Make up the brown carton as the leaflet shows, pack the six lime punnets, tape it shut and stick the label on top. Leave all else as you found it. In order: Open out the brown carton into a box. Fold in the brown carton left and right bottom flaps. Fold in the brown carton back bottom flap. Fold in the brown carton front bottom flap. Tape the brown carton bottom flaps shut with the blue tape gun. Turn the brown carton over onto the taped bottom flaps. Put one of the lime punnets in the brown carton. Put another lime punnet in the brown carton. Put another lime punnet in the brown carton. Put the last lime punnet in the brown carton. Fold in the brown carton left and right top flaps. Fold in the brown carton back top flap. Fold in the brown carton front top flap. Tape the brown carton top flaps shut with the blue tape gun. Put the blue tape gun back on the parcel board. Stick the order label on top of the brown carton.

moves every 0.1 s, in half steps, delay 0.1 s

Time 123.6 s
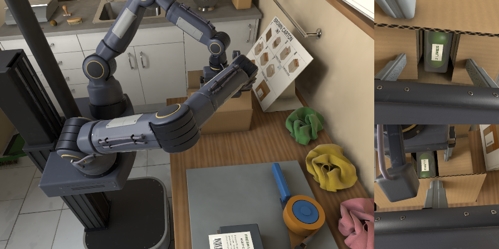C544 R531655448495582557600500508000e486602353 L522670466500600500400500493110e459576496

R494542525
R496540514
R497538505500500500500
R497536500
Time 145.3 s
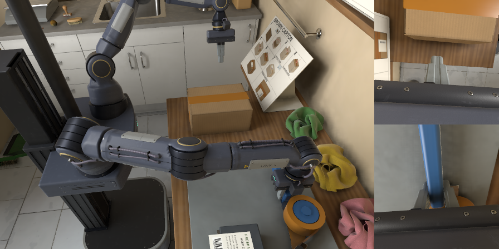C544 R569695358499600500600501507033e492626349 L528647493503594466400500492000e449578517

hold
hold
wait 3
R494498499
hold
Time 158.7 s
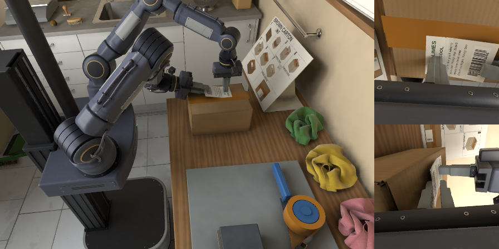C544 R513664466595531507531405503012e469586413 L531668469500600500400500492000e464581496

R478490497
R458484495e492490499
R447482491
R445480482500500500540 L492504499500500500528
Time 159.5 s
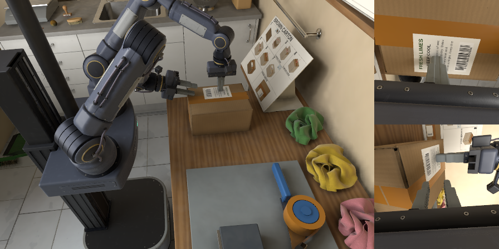C544 R498656455594533508533406503040e464576405 L522665468500600500400500492012e457575498

R474468387499502506540e484448403 L461514496
R478468392498502507500e474450400 L485524497
R485478430 L497518500
R495492471
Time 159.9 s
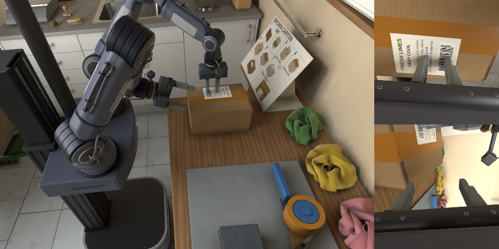C544 R494650435593537508537407503080e460567387 L517668468500600500400500492028e455573499

hold
hold
hold
hold
hold
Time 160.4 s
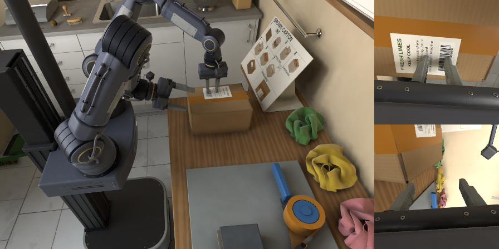C544 R494650435593537507537407503080e460567387 L517668468500600500400500492028e455573499

R498498501
hold
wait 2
L497470502
L493432511494500499540
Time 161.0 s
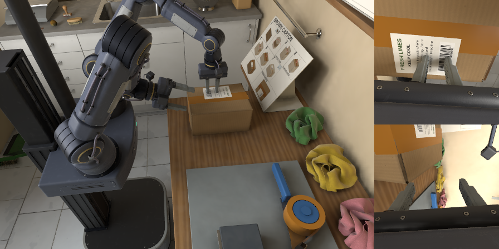C544 R494650435592537507537407503080e460567387 L517667468500600500400500492028e454573499

L486414531486500498540
L475422556476500499540
L469434571470500498540
L467438577468500498538
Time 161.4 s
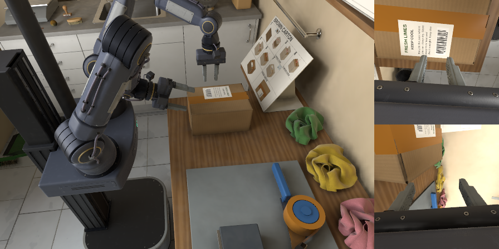C544 R494650435592537507537407503080e460567387 L514652476501599488400500492049e441567508

L467442577468500498500
L470444572470500498500
L481464543482500499500
hold
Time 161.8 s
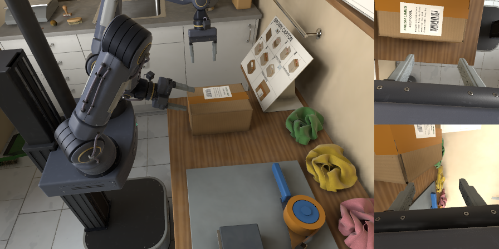C544 R494650435593537507537407504080e460567387 L508640491503594467400500492080e430566515

L499498498
hold
hold
hold
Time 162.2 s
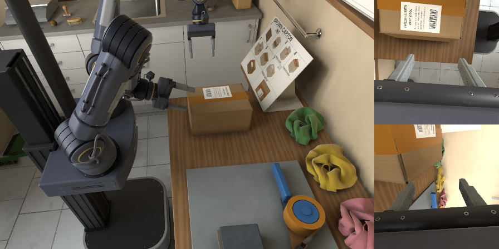C544 R494650435592537507537407504080e460567387 L508640492502594466400500492080e430566515

hold
hold
hold
hold
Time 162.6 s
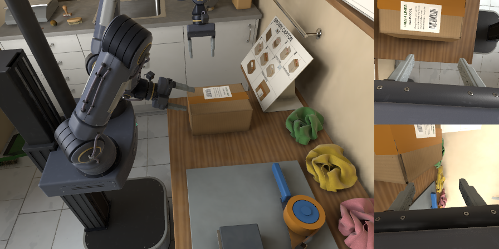C544 R494650435592537507537407504080e460567387 L508640492502594466400500492080e430566515

hold
hold
hold
hold
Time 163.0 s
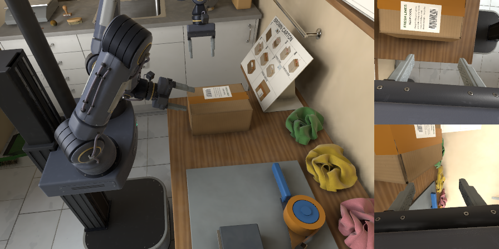C544 R494650435592537507537407504080e460567387 L508640492502594466400500492080e430566515

done
